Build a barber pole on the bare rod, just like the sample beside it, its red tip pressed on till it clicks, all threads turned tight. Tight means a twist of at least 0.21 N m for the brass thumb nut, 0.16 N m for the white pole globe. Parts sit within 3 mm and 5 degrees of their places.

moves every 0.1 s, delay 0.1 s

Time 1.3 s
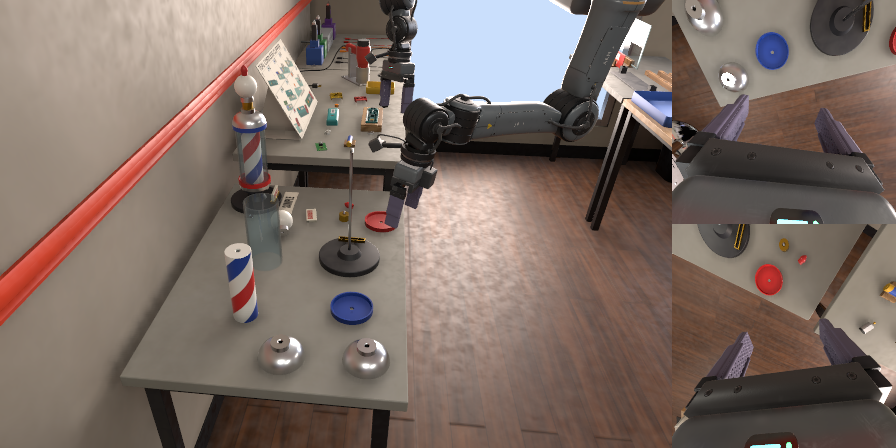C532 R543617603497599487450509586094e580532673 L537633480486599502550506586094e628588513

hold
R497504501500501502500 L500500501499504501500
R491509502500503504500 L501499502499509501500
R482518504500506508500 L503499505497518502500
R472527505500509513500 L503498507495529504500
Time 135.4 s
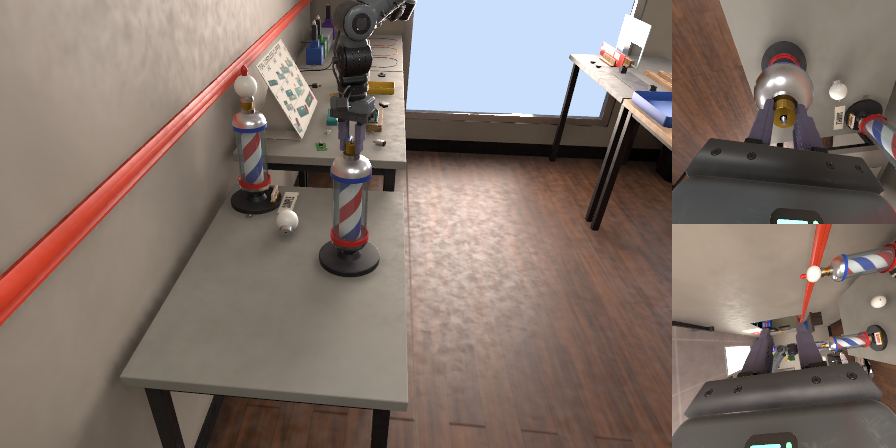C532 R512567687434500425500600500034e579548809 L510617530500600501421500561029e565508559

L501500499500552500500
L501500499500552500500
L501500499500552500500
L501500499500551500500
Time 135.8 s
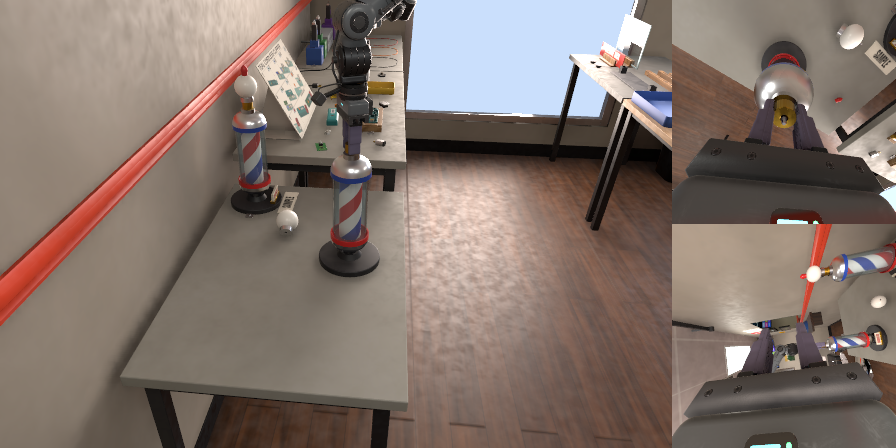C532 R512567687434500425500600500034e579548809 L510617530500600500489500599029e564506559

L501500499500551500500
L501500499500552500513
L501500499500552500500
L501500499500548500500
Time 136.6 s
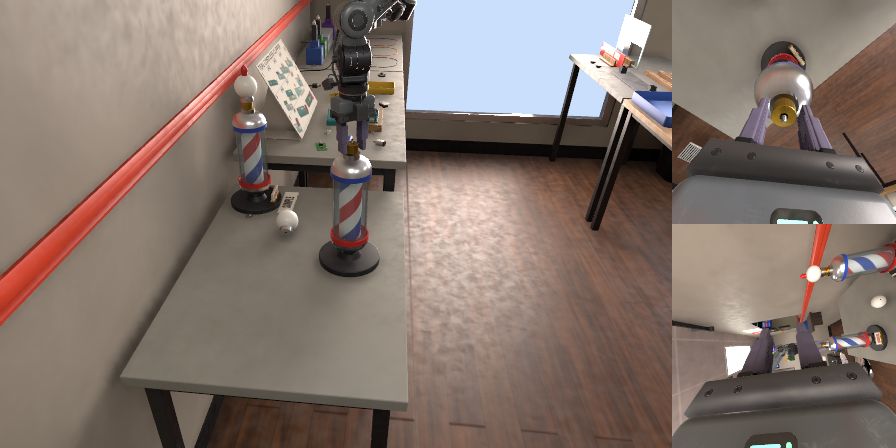C532 R512567687434500425500600500034e579548809 L511617530501600500587499550042e563504559

hold
hold
L500500500500478500500
L500500500500456500500
L500501500500449500500
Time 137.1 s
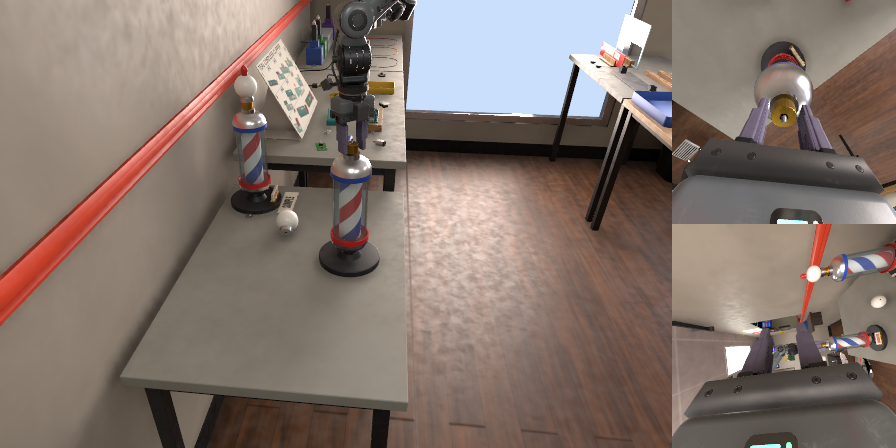C532 R512567687434500425500600500034e579548809 L510617530500600500573499569042e563504559

L500500500500448500500
L500500500500448500500
L500500500500449500500
L500500501500449500500
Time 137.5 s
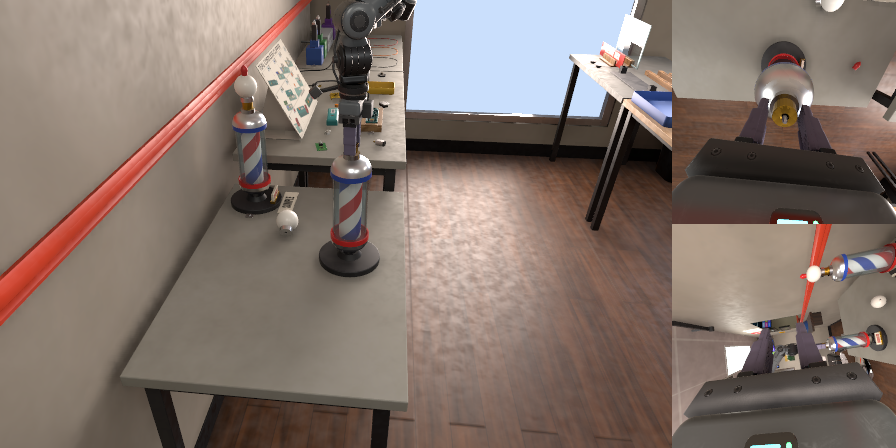C532 R512567687434500425500600500034e579548809 L510617530500600501502499600042e564506559

L500500501500448499500
L500500500500448499500
L500500500500449500500
L500500499499449500500
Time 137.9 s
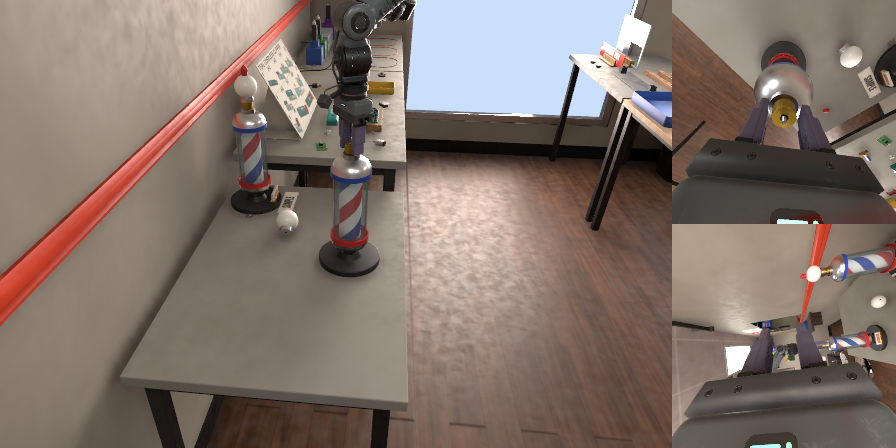C532 R512567687434500425500600500034e579548809 L510617530500600501430499572042e565508559

L500500500500449500500
L500500500500448500500
L500500500500448500500
L500501501500449500500
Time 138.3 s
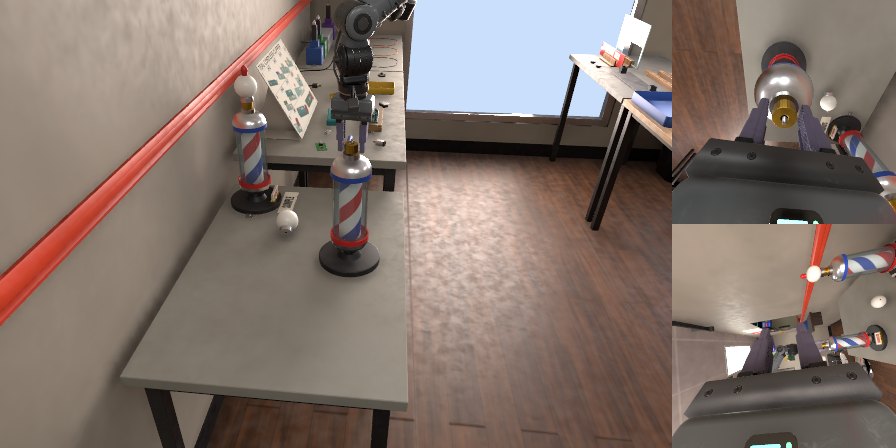C532 R512567687434500425500600500034e579548809 L511617530500600500400500501042e567510560

L500500500500449500500
L500500500500449500500
L500500500500449499500
L500500500500448500500
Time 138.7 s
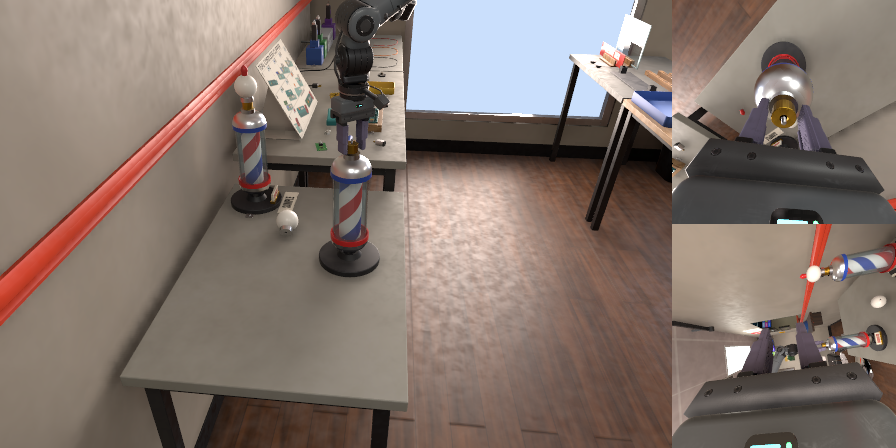C532 R512567687434500425500600500034e579548809 L511617530500600500429500430042e567513560

L500500500500448500500
L501500500500449500500
L500500500500449500500
L500500500500449500500
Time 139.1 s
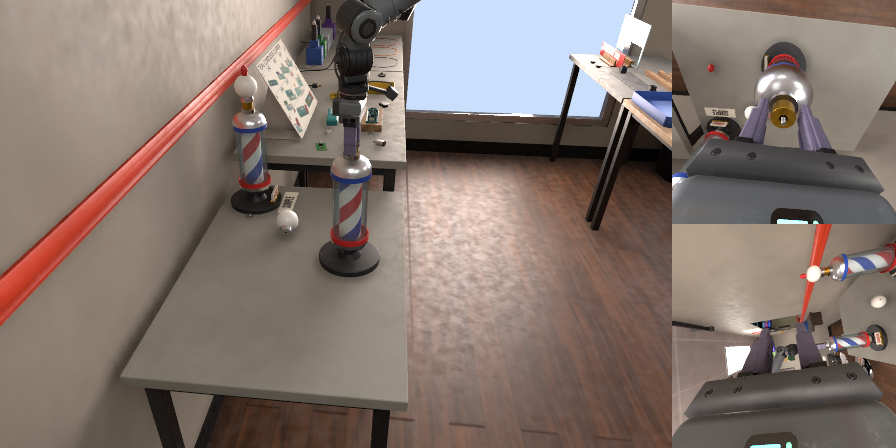C532 R512567687434500425500600500034e579548809 L511617530500600500500500400042e569516561

L499500500500448500500
L500500500500448500500
L500500500500449500484e500504502
L500501500500449500500
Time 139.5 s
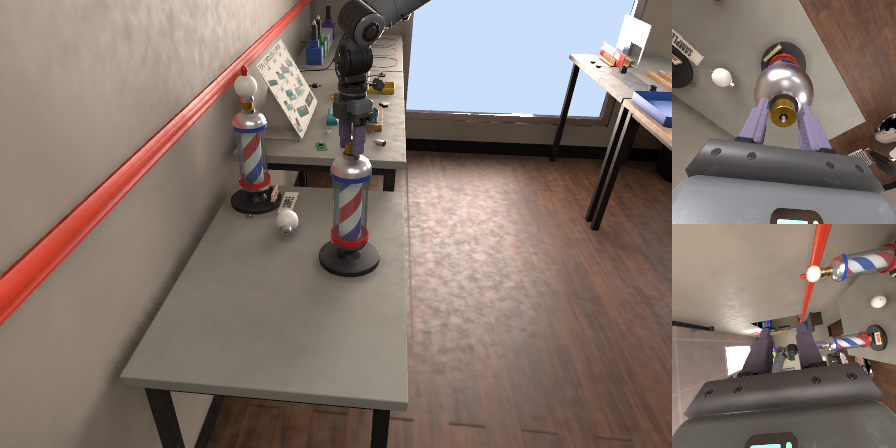C532 R512567687434500425500600500034e579547809 L511617530500600500571500430042e569519563

L499500500500456500500
L501500500500492500500
L500500500500532500500
L501500500500549500500
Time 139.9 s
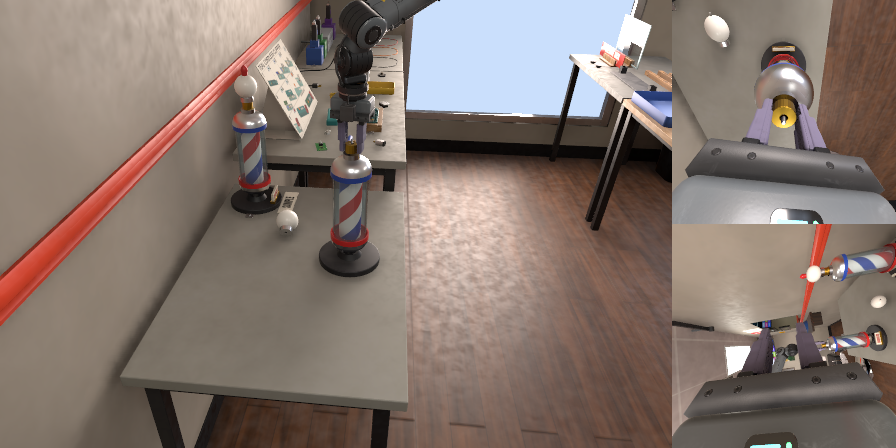C532 R512567687434500425500600500034e579547809 L510617530500600500590500457032e569519563

L501500500500552500500
L501500500500552500494
L501500500500552500500
L501500500500552500500
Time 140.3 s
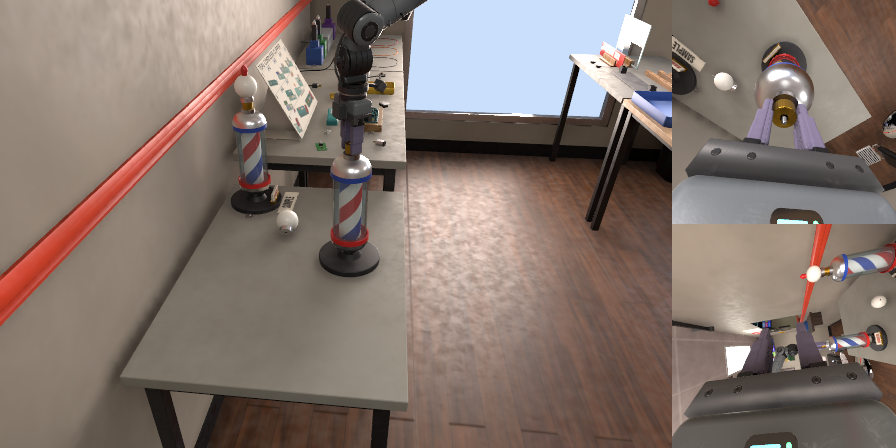C532 R512567687434500425500600500034e579547809 L510617530500600500533500406031e568516561

L501500499500552500500
L501500499500552500500
L501500499500552500500
L501500499500551500500
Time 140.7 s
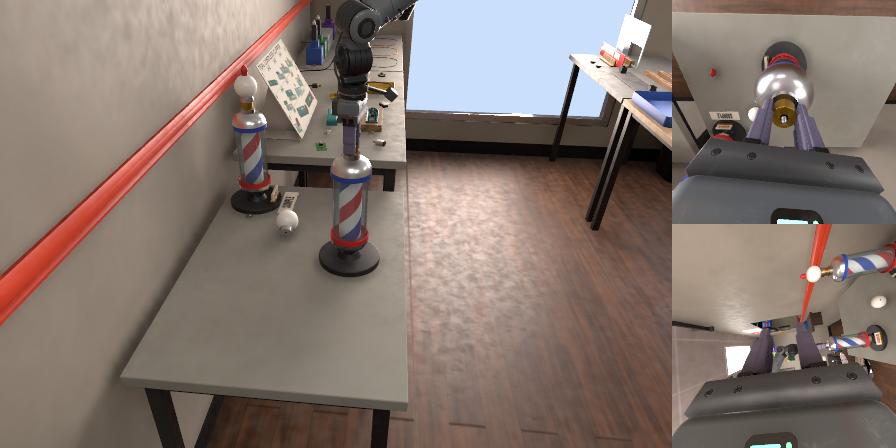C532 R512567687434500425500600500034e579547809 L510617530499600500455500411031e567513560

L501500499500551500500
L501500499500551500500
L501500499500552500500
L501500499500552500500
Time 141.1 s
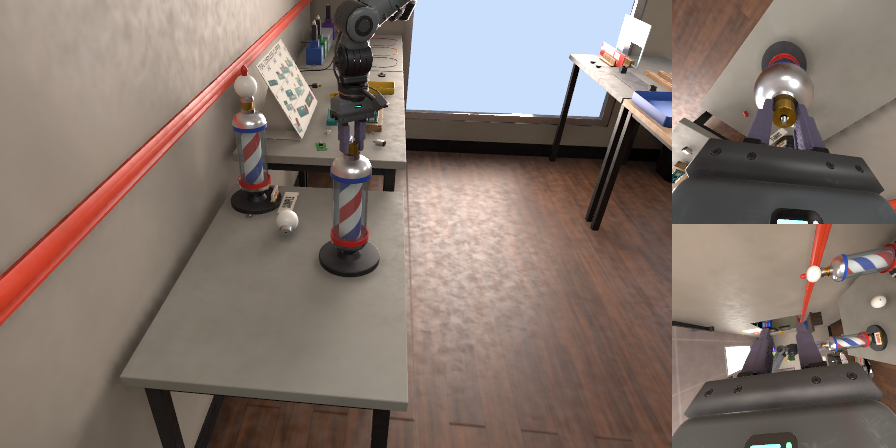C532 R512567687434500425500600500034e579547809 L510617530500600501405500469031e566510560

L501500499500551500500
L501500499500551500500
L501500499500552500500
L501500499500552500500
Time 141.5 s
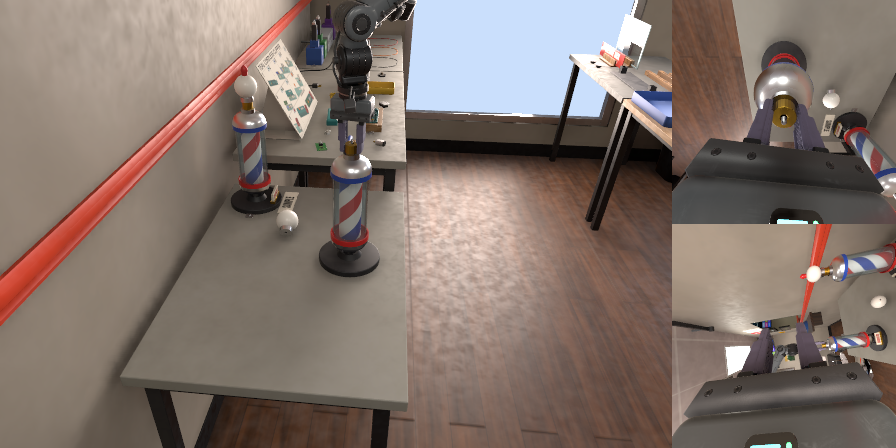C532 R512567687434500425500600500034e579547809 L510617530500600501411500546031e565508560

L501500499500551500500
L501500499500551500500
L501500499500552500500
L501500499500552500500
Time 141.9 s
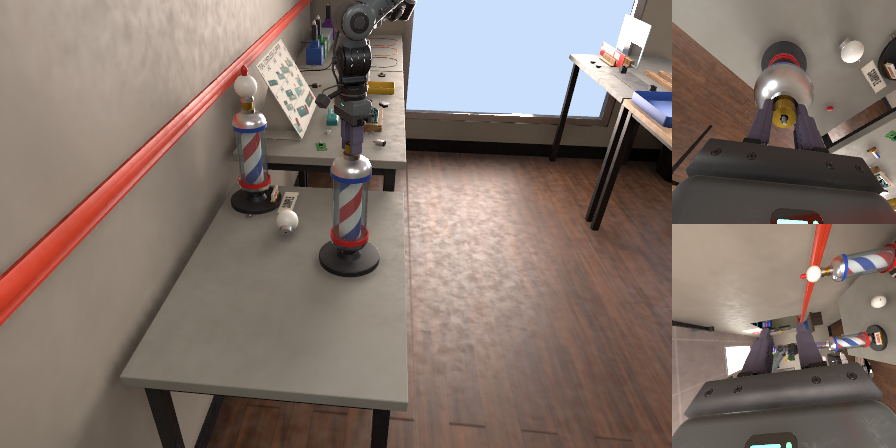C532 R512567687434500425500600500034e579547809 L510618530500600500470500595031e564506559

L501500499500552500500
L500500499500551500500
L500500499500551500511
L501500499501552500500
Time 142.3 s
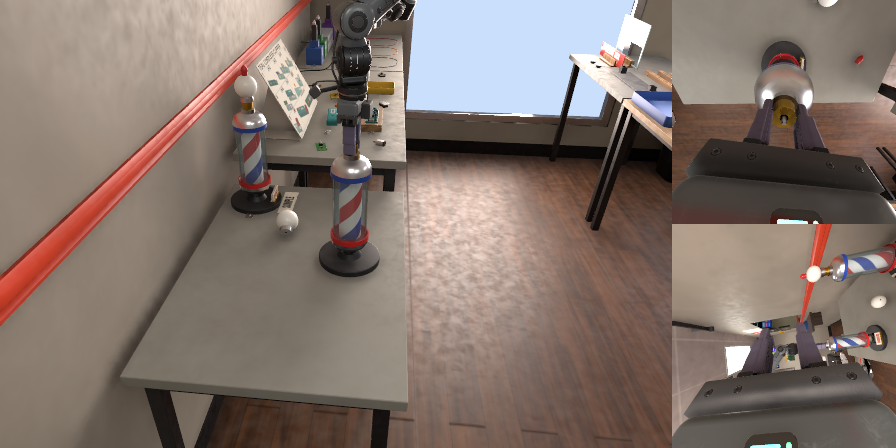C532 R512567687434500425500600500034e579547809 L510618530501600500547500588031e563505559

L501500500501548500500
L501500500500529500500
L499499500500510500500
hold
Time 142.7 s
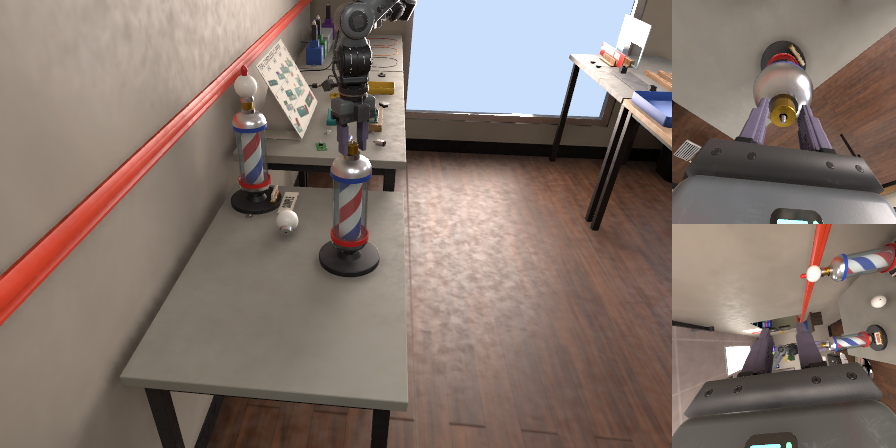C532 R512567687434500425500600500034e579547809 L511618530500600500587500550042e563504559

L500500500
hold
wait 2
L500500500500478500500
L500500500500456500500
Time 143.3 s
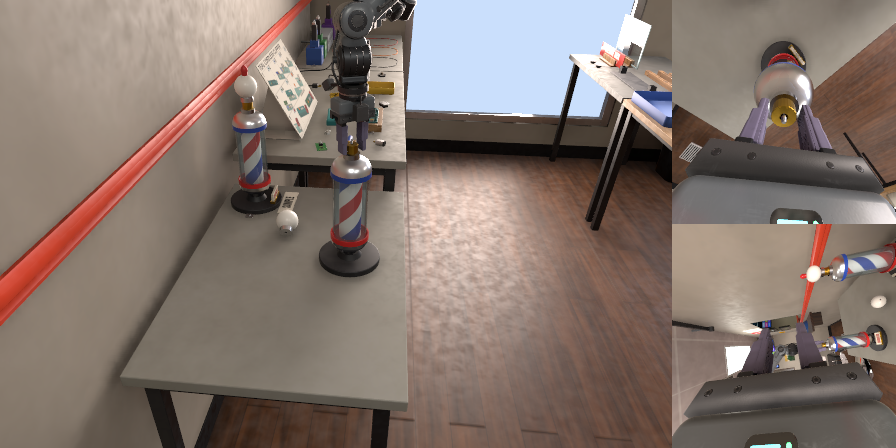C532 R512567687434500425500600500034e579547809 L511617530500600500584500554042e563504559

L500500500500449500500
L500500500500449500500
L500500501500449500500
L499500501500449500500
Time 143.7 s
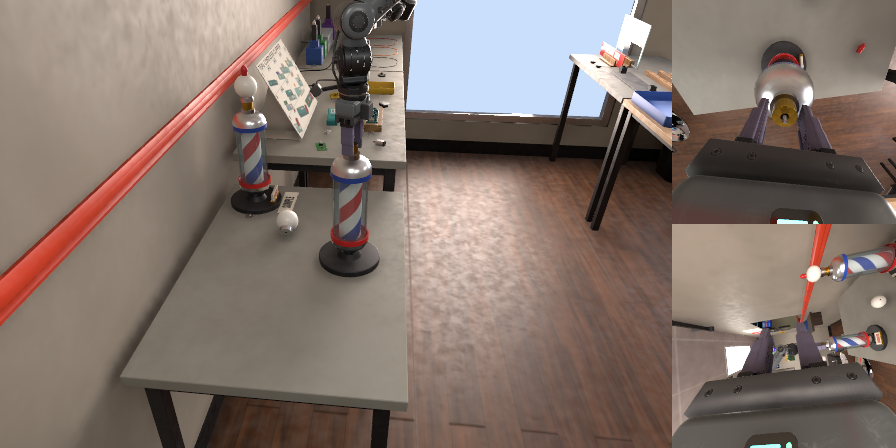C532 R512567687434500425500600500034e579547809 L511617530500600500522499597042e564506559

L499500500500449500500
L500500500500449500500
L501500500500449500500
L500500500500449500500
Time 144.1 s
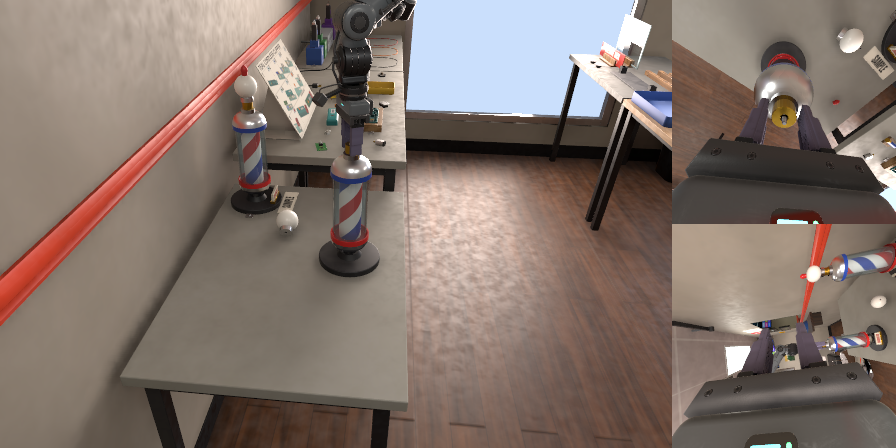C532 R512567687434500425500600500034e579547809 L511617530500600501447499585042e565507559

L500500500500449500500
L500500500500449499500
L500500500500449499500
L499500500500449500500
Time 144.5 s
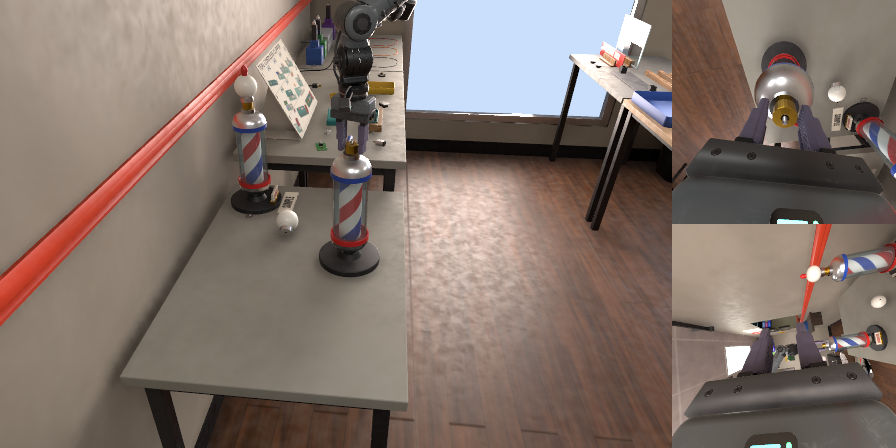C532 R512567687434500425500600500034e579547809 L510617530500600501403500522042e566509560

L500500500500449500500
L500500500500449500500
L500500500500449500500
L501501500500448499500
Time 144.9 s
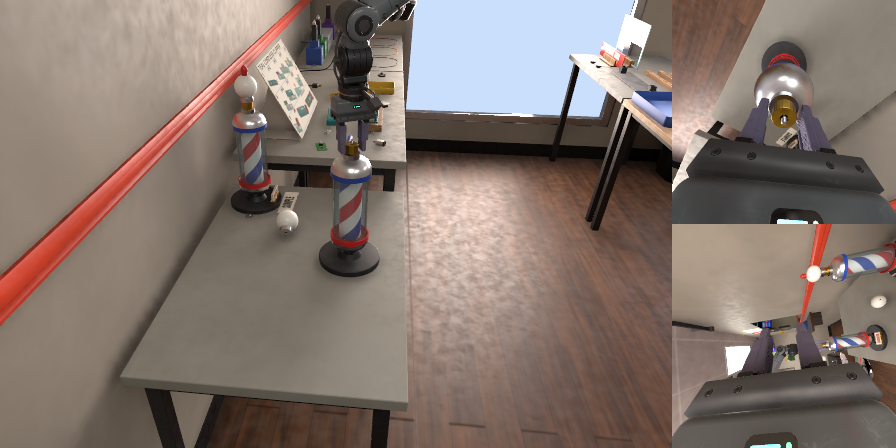C532 R512567687434500425500600500034e579547809 L510617530499600501415500447042e567512560

L500501500500449499500
L500500500500449500500
L500499500500449500500
L500500500500449500500
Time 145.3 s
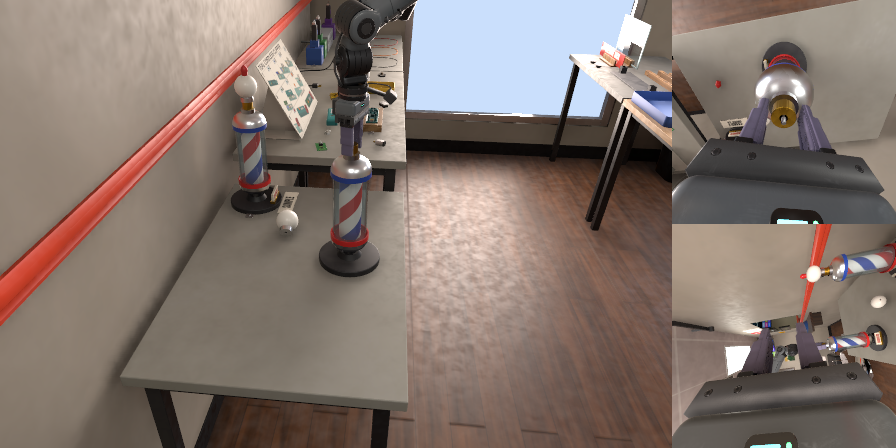C532 R512567687434500425500600500034e579547809 L511617530500600500478500402042e568515561

L500500500500449500500
L500500500500449500500
L500500500500449500500
L500500500500449500484
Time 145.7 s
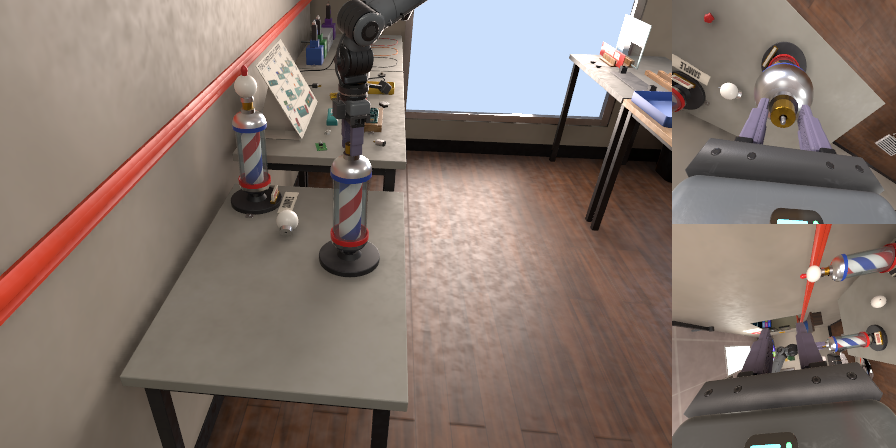C532 R512567687434500425500600500034e579547809 L510617530500600500553500415042e569518562

L500501500500449499500
L500500500500456500500
L500500500500493500500
L500500500500532500500
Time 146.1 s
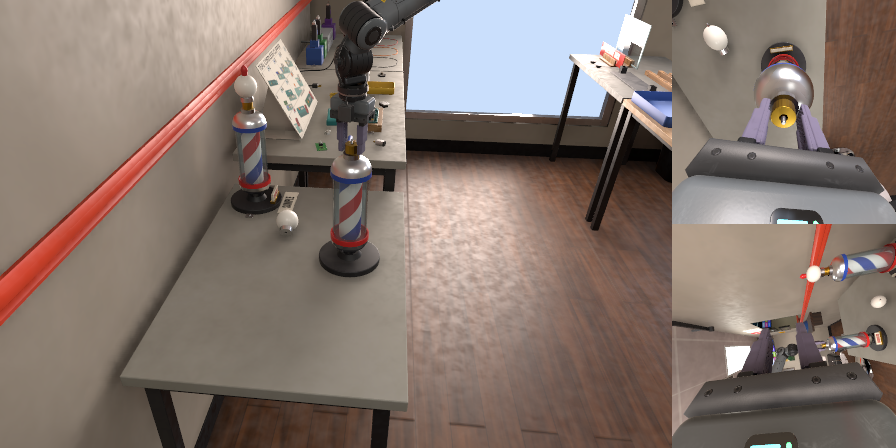C532 R512567687434500425500600500034e579547809 L510617530500600500594500465030e569520564

L501500500500549500500
L501500500500551500500
L501500500500551500497
L501500500500552500497
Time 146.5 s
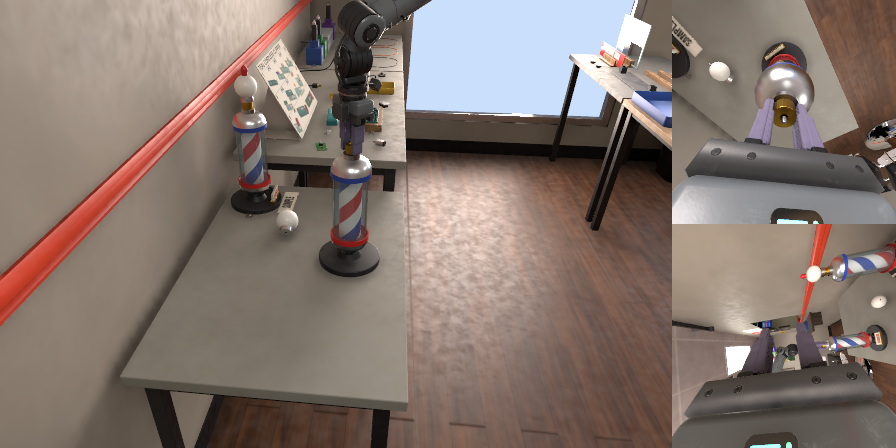C532 R512567687434500425500600500034e579547809 L510617530500600500548500412029e568517562

L501500500500552500497
L501500499500552500497
L501500499500552500500
L501500499500551500497
